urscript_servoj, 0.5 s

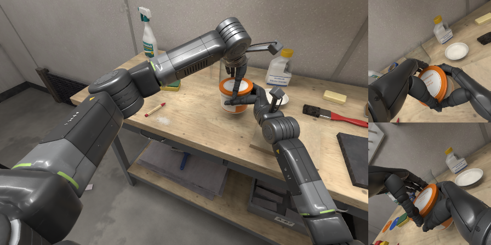R joints 47 -1 -36 73 -157 26 -98, 662 116 1014, 29 94 -19, 96 -28 7, 96, tips 1 -9 122, 18 108 122, 0 105 125, -14 104 121, -28 101 104. L joints 87 23 -68 72 51 -78 53, 665 113 1041, 5 -9 -99, -99 -10 -4, 96, tips 13 17 121, 20 -109 123, 3 -110 124, -14 -107 122, -27 -100 105. Torso joints 289. Camera 93 38 1384, 65 33 -69, 44 -90 -2
servoj([0.8179, -0.0114, -0.6205, 1.2745, -2.7331, 0.4538, -1.7135]) # right
rq_move(0) # right
set_thumb([0.001, -0.009, 0.122]) # right
set_index([0.018, 0.108, 0.122]) # right
set_middle([0.000, 0.105, 0.125]) # right
set_ring([-0.014, 0.104, 0.121]) # right
set_little([-0.028, 0.101, 0.104]) # right
servoj([1.5233, 0.3947, -1.1949, 1.2519, 0.8916, -1.3608, 0.9200]) # left
rq_move(0) # left
set_thumb([0.013, 0.017, 0.121]) # left
set_index([0.020, -0.109, 0.123]) # left
set_middle([0.003, -0.110, 0.124]) # left
set_ring([-0.014, -0.107, 0.122]) # left
set_little([-0.027, -0.100, 0.105]) # left
set_torso([0.289])

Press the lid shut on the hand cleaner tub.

servoj([0.8264, -0.0161, -0.6213, 1.2889, -2.7315, 0.4552, -1.7120]) # right
rq_move(28) # right
set_thumb([0.014, 0.033, 0.126]) # right
set_index([0.020, 0.087, 0.128]) # right
set_middle([0.004, 0.091, 0.127]) # right
set_ring([-0.012, 0.097, 0.123]) # right
servoj([1.5349, 0.3993, -1.1849, 1.2515, 0.9117, -1.3786, 0.8993]) # left
set_thumb([0.015, -0.001, 0.127]) # left
set_index([0.020, -0.100, 0.126]) # left
set_middle([0.004, -0.106, 0.125]) # left
set_ring([-0.013, -0.104, 0.123]) # left
set_little([-0.028, -0.101, 0.103]) # left
